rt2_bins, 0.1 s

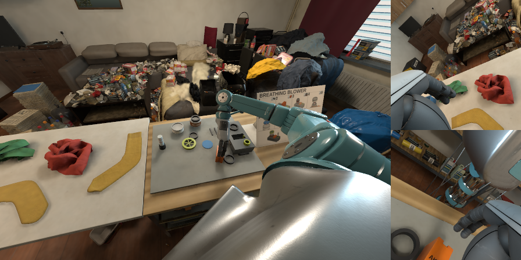R 312 -407 103, 0 0 -100, -62 79 0, 84, tips 15 -3 125, 21 96 125, 4 96 125. L 450 250 526, 0 0 -100, -100 0 0, 96, tips 15 12 123, 21 -106 124, 4 -106 125. Head -42 45. Camera 105 -54 594, 53 -47 -70, -67 -75 0

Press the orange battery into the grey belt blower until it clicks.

0 128 128 122 128 128 127 30 128 128 128 128 128 128 128 128 128 128 128 128 128 128 128 0 128 128 128 128 128 128 128 128 128 128 128
